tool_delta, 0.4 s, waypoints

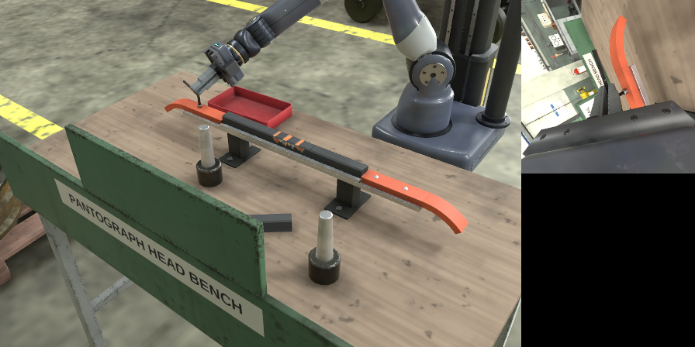R -192 604 1205, -74 44 -51, 38 90 23, 5. Base. Camera 744, -3 59 81, 100 5 0

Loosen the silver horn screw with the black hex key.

R500501502500495497495 B500500500
